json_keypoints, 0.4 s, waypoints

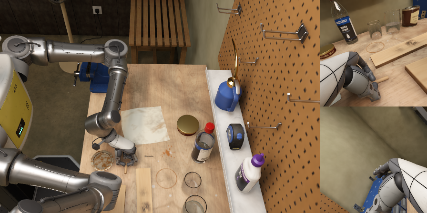R 532 -605 469, 99 8 -8, 8 -100 3, 104, tips 9 -10 133, 25 112 135, 7 113 135, -11 113 131. L 520 -111 3, -1 -34 -94, -100 2 0, 0, tips 18 -42 122, 19 -62 123, 7 -47 71, -11 -45 63. Camera 587 -637 1122, 6 60 -80, 100 -3 5
{"right": {"points": [412.8, -614.6, 478.8, 527.1, -543.8, 466.7, 537.0, -667.0, 471.0], "thumb": [8.8, -10.0, 133.1], "index": [24.9, 112.2, 134.9], "middle": [6.5, 112.7, 135.3], "ring": [-11.4, 113.1, 131.3]}, "left": {"points": [520.9, -69.2, 115.5, 510.3, -110.4, 2.9, 530.3, -110.8, 2.9], "thumb": [18.4, -42.3, 121.7], "index": [19.0, -61.6, 122.6], "middle": [6.8, -46.8, 70.9], "ring": [-10.6, -44.7, 62.7]}}

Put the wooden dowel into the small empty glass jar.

{"right": {"points": [413.0, -614.7, 478.6, 527.3, -543.8, 466.5, 537.2, -667.0, 471.0]}, "left": {"points": [520.9, -69.4, 128.9, 510.2, -110.0, 16.1, 530.4, -110.5, 16.1], "thumb": [18.4, -47.9, 119.4], "index": [19.6, -56.2, 120.2], "middle": [6.8, -48.0, 68.0], "ring": [-11.1, -46.5, 60.1]}}
